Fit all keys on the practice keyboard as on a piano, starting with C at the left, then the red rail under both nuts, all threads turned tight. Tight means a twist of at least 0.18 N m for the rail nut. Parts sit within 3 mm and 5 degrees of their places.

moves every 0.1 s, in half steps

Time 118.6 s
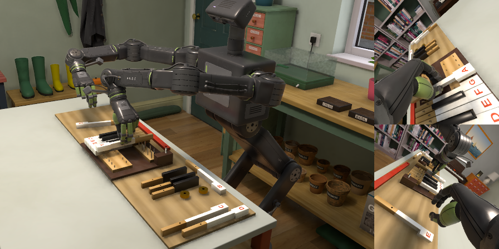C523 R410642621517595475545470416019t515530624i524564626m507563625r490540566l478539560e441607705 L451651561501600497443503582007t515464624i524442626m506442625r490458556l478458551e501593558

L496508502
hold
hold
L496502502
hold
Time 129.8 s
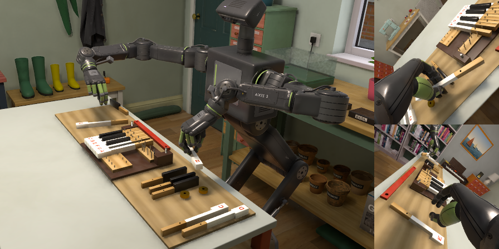C523 R420641628517595474545470416019t515530624i524564626m507563625r490540566l478539560e450607712 L511643532501600500596499528007t515465624i524443625m507442625r490457556l478458551e598591512

L373502551502578501500
L373504551501578503500
L374506550501576503500
L376504551501576503500
L377506552501576503500
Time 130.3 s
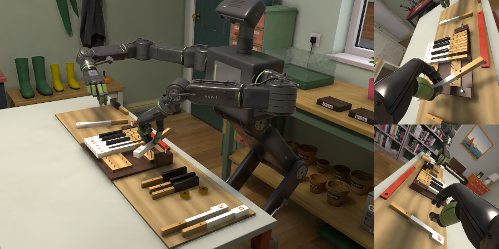C523 R419642628517595475545470416019t515530624i524564626m507563625r490540566l478539560e450607712 L475643546501600501587500451007t515465624i524443625m507442625r490457556l478458551e562589514

L384508549501572503500e385552537
L399512545501564503500e397544548
L435524531501542503500
L474536514501518503500
L494526501
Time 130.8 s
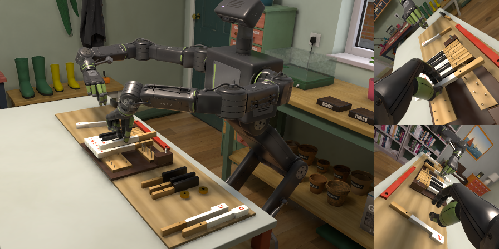C523 R419642628517595475545469416019t515530624i524564626m507563625r490540566l478539560e450607712 L453648556500600502555502417007t515465624i524443625m507442625r490457556l478458551e535599527

hold
L499502502499500502500
hold
Lt502487495m499508496
hold
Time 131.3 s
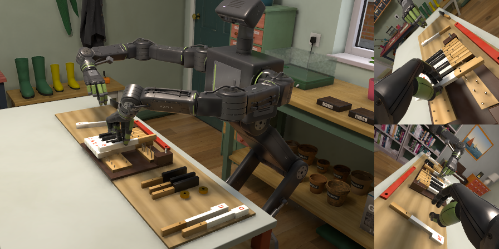C523 R419642628517595475545470416019t515530624i524564626m507563625r490540566l478539560e450607712 L453649556499600502555502417007t515465624i524443625m506443625r490457556l478458551e535600527

hold
hold
L502500501
L502498501
hold
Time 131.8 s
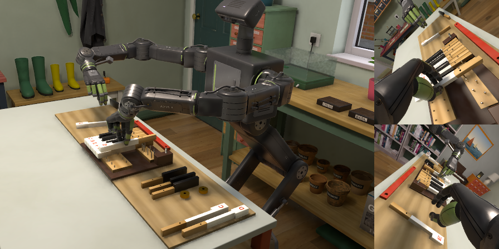C523 R419642628517595475545470416019t515530624i524564626m507563625r490540566l478539560e450607712 L453649556499600502555502417007t516465624i524442625m506443625r490457556l478458551e535599526

hold
L499502502
hold
L500502500500502500500
L500504500502506501500
L498506499503506499500
L500506500
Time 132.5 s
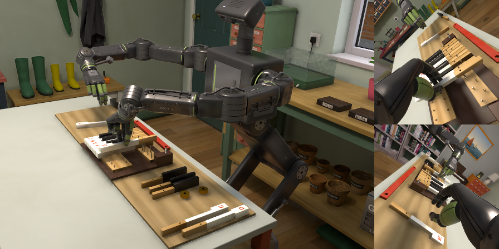C523 R419642628517595475545470416019t515530624i524564626m507563625r490540566l478539560e450607712 L454649555499600503553503415007t516465624i524442625m506443625r490457556l478458551e535601527

L499506502t501488496
L501508503
L499508502
L499508502
L498508503
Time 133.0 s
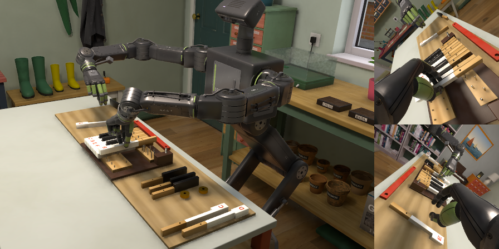C523 R419642628517595475545470416019t515530624i524564626m507563625r490540566l478539560e450607712 L453651555499600504552503415007t516465624i524442625m506443625r490457556l478458551e534602527

L498508503
L501506503
hold
hold
hold
L498506503500502500500
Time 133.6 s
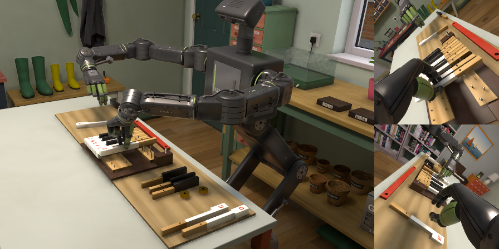C523 R419642628517595475545470416019t515530624i524564626m507563625r490540566l478539560e450607712 L454652555499600503552503415007t516465624i524442625m506443625r490457556l478458551e535602527

L497512505501504498500
L497516505
L498516503501504498500
L499512502
hold
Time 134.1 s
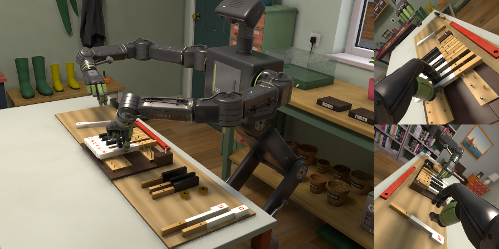C523 R419642628517595475545470416019t515530624i524564626m507563625r490540566l478539560e450607712 L453655555501600505550504413007t516465624i524442625m506443625r490457556l478458551e533605528

hold
hold
R494502484502500501500 Lt500494499i499504499m500504499
R492502463505500503500 Lt501500500i500501500m500501500
R488502443508500506500 L499500502t500502500i500498500m500498500
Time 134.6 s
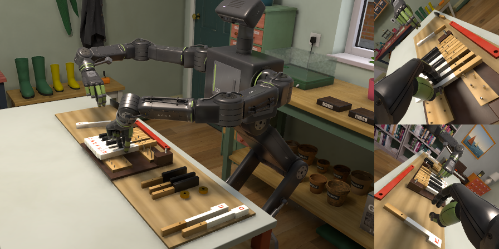C523 R419642624516596476545471415019t515530624i524564626m507563625r490540566l478539560e448607708 L453655555501600505550504413009t516466624i524442626m506443625r490457556l478458551e533605528

R486502435512500508500 L499494502i500497500m500497500
R490500444510500507500 L501470503500498500500
R493500464 L504448498500492500500t500501500i500497500m500498500r500500501l500500501e534470475
R496502485502502501500e493482468 L522452474500468500500t499502500i500496500m500496500r500500503l500502504
L541466451500440500500r500501504l500501503
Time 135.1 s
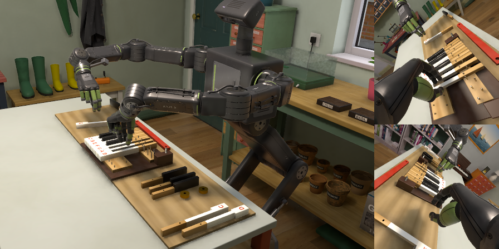C523 R416642612512598483545479413019t515530624i524564626m507563625r490540566l478539560e445605697 L456646551500600504564503423016t516469624i524437626m506438625r490458558l478459553e537598525

L552482434500426500500t499502500r500502507l501502505
L556496432503422499500m500499500r500500504l501500503
L552502434503420499500r500499503l500499503
L551502436503420499500t500499500i500502499r500501504l501501503e611470472
L552500438501420498500t500496499i500503499m500502499r500501503l501501502e602468482
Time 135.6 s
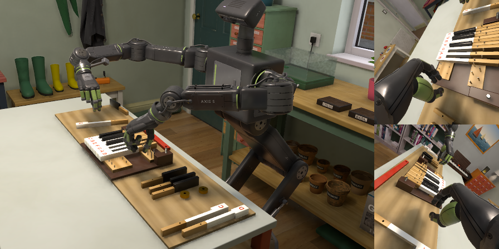C523 R417642611512598483545479413019t515530624i524564626m507563625r490540566l478539560e445604697 L471645531497600504599504485018t515469624i524437625m506437625r490459565l478461559e564588514

L553500437501420498500t500497500i500503500m500503500r500501502l501501502e593478488
L554500435502420497500t500497500i500501500m500501500e584492490
L554500435502422497500t501493498i499503499m500503499r500500497l500500498e573500492
L552500434501420498500t500499500i500501500m500501500r500501500l501500500e563506492
L551502433501420498500t500496499i500503499m500503499r500500499l500500499e552506494
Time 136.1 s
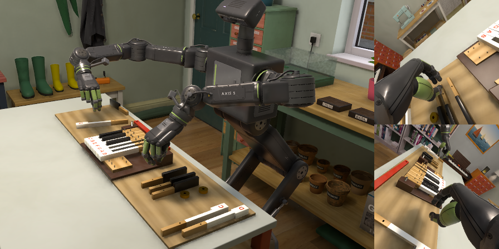C523 R417642611512598483545479413019t515530624i524564626m507563625r490540566l478539560e445604697 L485644513495600503583503556009t516464623i523440625m506440624r490460565l479461559e578582513

L551502433502420497500t500502501i500499501m500499501r500500501l500500501
L552502434501420496500t500496499i500502499m500502499r500499499l500500499
L553500432501418496500t500504501i500498501m500499501r500500501l500500501e530524491
L552500431501418496500e523526491
L553502432502420494500e515520493
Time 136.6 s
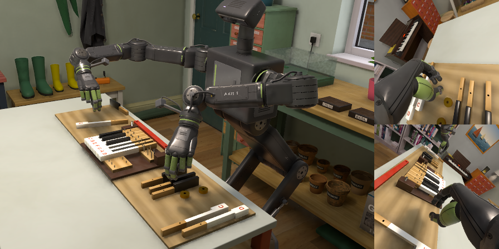C523 R417642611512598483545479413019t515530624i524564626m507563625r490540566l478539560e445604697 L499645493496600500524500597011t515466624i523439625m506440625r490460566l478461559e580582513

L552502434502420494500e508512496
L551500433502420497500e502510497
L552504434502420497500
L547526442501428496500
L538550451501442496500
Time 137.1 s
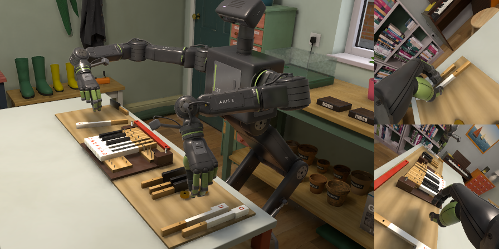C523 R417642612512598483545479413019t515530624i524564626m507563625r490540566l478539560e445604697 L512647477499600501460499592012t515467624i523439626m506440625r490460566l478461560e574584513

L522556471499464497500
L510546492
L501526503500498500500
L499510504
L499500504500500500500
L499500504
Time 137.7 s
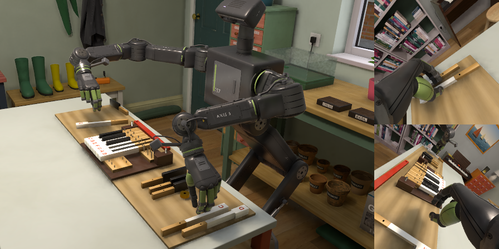C523 R417642612512598483545479413019t515530624i524564626m507563625r490540566l478539560e445604697 L515656473500600501446500584012t515467624i523439626m506440625r490460566l478461560e571588512

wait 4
L498500506
hold
L498500506
hold
hold
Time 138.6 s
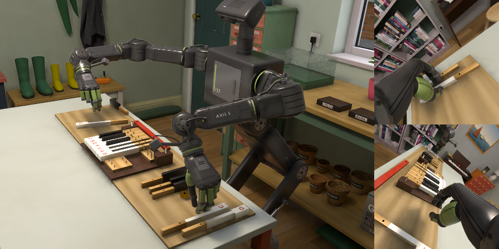C523 R417642611512598483545479413019t515530624i524564626m507563625r490540566l478539560e445604697 L515656473500600501446500584012t515467624i523439626m506440625r490460566l478461560e571588512

L499502504
L499506504
L498514503
L498520503e511512495
L499522504
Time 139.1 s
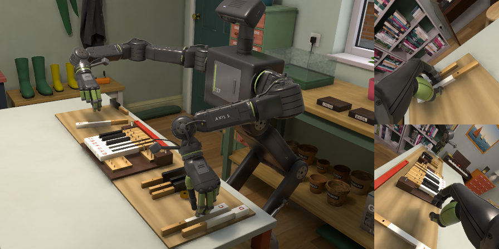C523 R417642611512598483545479413019t515530624i524564626m507563625r490540566l478539560e445604697 L515659473500600501446500584012t515467624i523439626m506440625r490460566l478461560e570589512

L499516504
L496510509
L491504516
L488504521
L489504519i500501500m500499501
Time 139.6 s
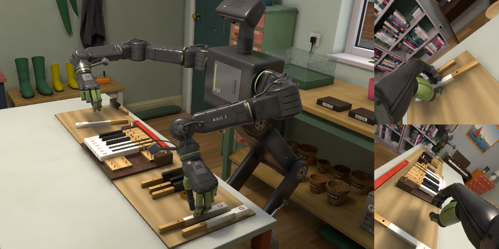C523 R417642612512598483545479413019t515530624i524564626m507563625r490540566l478539560e445604697 L513661475500600500446500584013t515467624i523438626m506440625r490460566l478461560e569589512

L493500514
L497496508
L502494501i500502499
L505494496i500501499
L505496496
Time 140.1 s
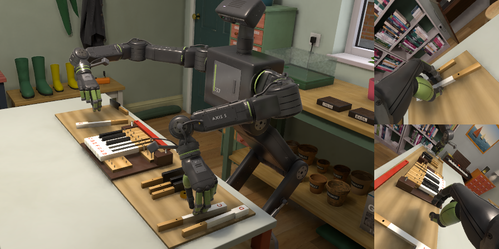C523 R417642611512598483545479413019t515530624i524564626m507563625r490540566l478539560e445604697 L513660475500600501446500584012t515467624i523440625m506439626r490460566l478461560e569589512

L502498501i500499500
hold
hold
hold
L502500501501508498500t500501500i500499500m500499499
L503502499501514498500
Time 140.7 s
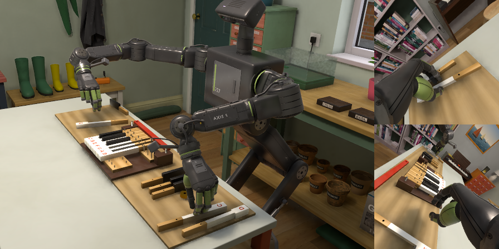C523 R416642612512598483545479413019t515530624i524564626m507563625r490540566l478539560e445604697 L513659475500600501448499585013t515467624i523439625m506439625r490460566l478461560e570589512

L502508501500510500500m500499500
L501516503500504500500
L499518504e520526492
L499516504e520528492
Le522520493
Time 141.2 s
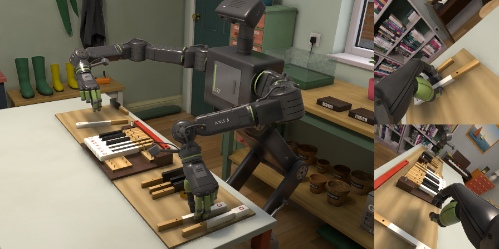C523 R416642612512598483545479413019t515530624i524564626m507563625r490540566l478539560e445604697 L514663475501600501452499588015t515468624i523439625m506438625r490460566l478461560e571592512

hold
hold
Lt500496500i500504500m500505500
hold
Lt500496500i500504500m500505500
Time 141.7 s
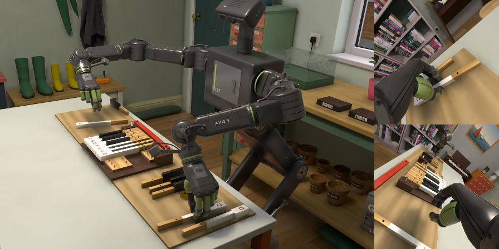C523 R417642612512598483545479413019t515530624i524564626m507563625r490540566l478539560e445604697 L514663475501600501452499588010t515466624i524441625m506441626r490460566l478461560e571592511

Lt499500500i500499500m500501499
Lt500494498i500501499m500503498r500500499l501500499
Lt501488496i499504498m500505497r500500497l501500497
Lt501486495i499506498m500507497
Li499506498r500500497l501500497
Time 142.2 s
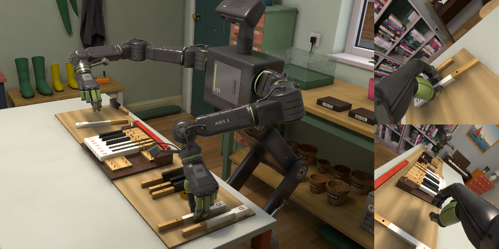C523 R417642611512598483545479413019t515530624i524564626m507563625r490540566l478539560e445604697 L514663474501600501452499588008t515464624i523441625m507442625r490460563l479461557e571592511

Lt501488496r500500497l501499497
hold
Lr500500497l500500498
Ll500500498
Lr500499497l500500498
L499496504
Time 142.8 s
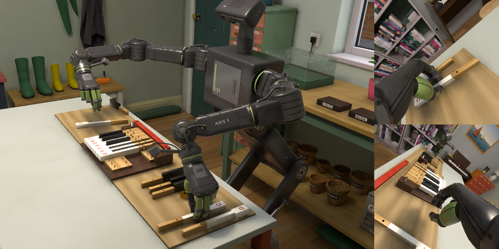C523 R417642611512598483545479413019t515530624i524564626m507563625r490540566l478539560e445604697 L514663475501600501452499588008t515464624i524441625m507442625r490460559l479460553e571592511

L499474504
L498444506500504500500r500499499l500499499
L486414520500518500500
L474404538500536500500
L462434556500558500500r499499499l500499499e543480501
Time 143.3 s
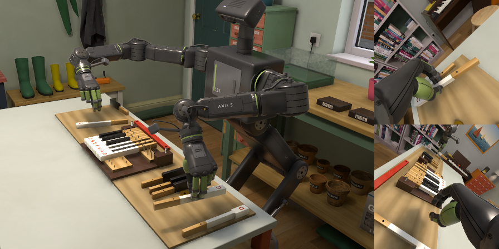C523 R417642611512598483545479413019t515530624i524564626m507563625r490540566l478539560e445604697 L512649477500600501460499592008t515464624i524441625m507442625r490459557l478459552e574586512

L454474568500572500500e546496497
L449496572503578499500e545508494
L447500570502578501500e543514493
L448502573502578501500e543516493
L449502574502578501500e541518494
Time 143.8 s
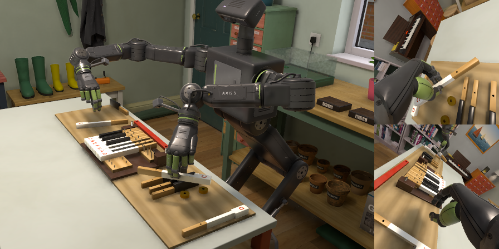C523 R417642611512598483545479413019t515530624i524564626m507563625r490540566l478539560e445604697 L498643496501600501534499594008t515464624i524441625m507442625r490458556l478458551e578584512

L450500573502578501500e536520493
L449500572501578503500e532520493
L449502572501578503500e524522493
L449502572502578501500e517524492
L449502572502578501500e509522494
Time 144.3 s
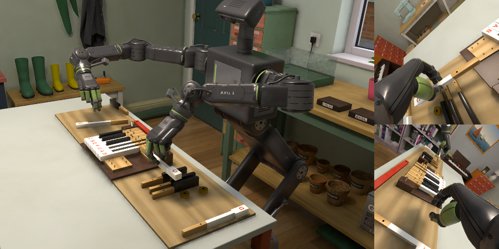C523 R417642611512598483545479413019t515530624i524564626m507563625r490540566l478539560e445604697 L485643515501600500588499547008t515464624i524441625m507442625r490458556l478458551e577585512

L449502572501578503500e499524494
L449500572502578504500e492526494
L449502572503578502500
L449502572501578503500
L449504572501578503500
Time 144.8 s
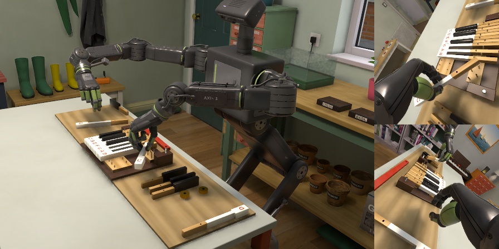C523 R417642611512598483545479413019t515530624i524564626m507563625r490540566l478539560e445604697 L473643532500600501599500483008t515464624i524441625m507442625r490458556l478458551e564589513

L449502572501578503500
L450502573501578503500
L454504568501574503500e438536523
L458508561501566503500
L473522542499544502500
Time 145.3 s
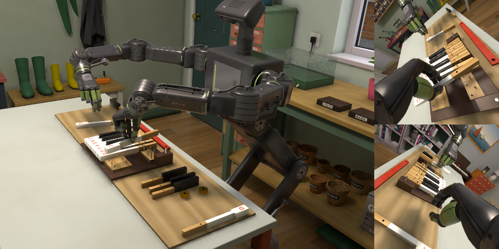C523 R416642612512598483545479413019t515530624i524564626m507563625r490540566l478539560e445604697 L458644552499600503560503420008t515464624i524441625m507442625r490458556l478458551e541598522

L489536519499520502500
L498528503
hold
hold
hold
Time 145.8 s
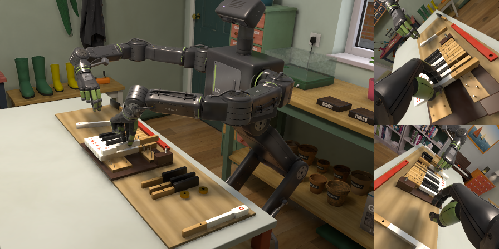C523 R417642611512598483545479413019t515530624i524564626m507563625r490540566l478539560e445604697 L457649554498600503553503415008t515464624i524441625m507442625r490458556l478458551e538601524

L499504504497500501500
L501508503496500502500
L502510501498500503500
L502508501499500502500
L499508502
